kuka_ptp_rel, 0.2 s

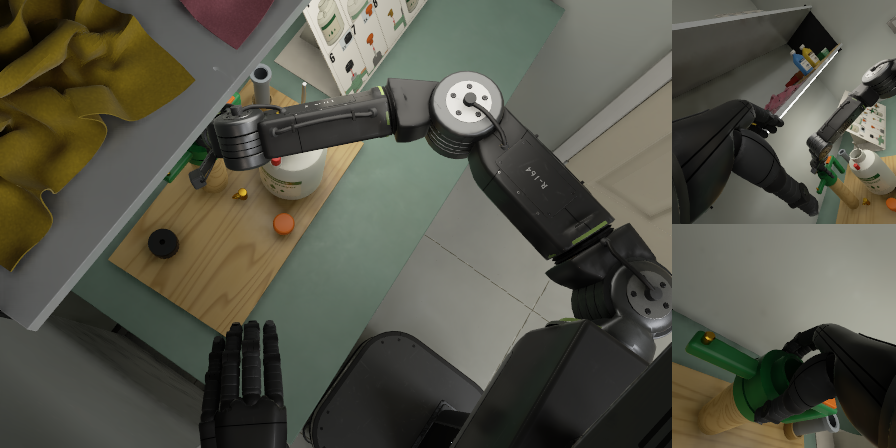R joints 89 22 -96 70 50 -64 71, 701 -108 206, 12 -2 -99, 98 -18 12, 58, tips 13 1 106, 20 72 105, 5 72 105, -8 34 50, -18 34 45. L joints 136 76 -86 135 109 -46 25, 361 122 537, 37 -44 -82, -53 63 -57, 81, tips 13 10 103, 18 -89 104, 3 -90 105, -11 -90 102, -24 -88 86. Torso joints 774. Base. Camera 347 113 1039, 10 -28 -96, -80 -60 9

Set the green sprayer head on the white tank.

R: PTP_REL {A1 2.52, A2 0.38, A3 1.59, A4 1.28, A5 1.27, A6 -2.74, A7 -1.31}
R: GRIP(43.8)
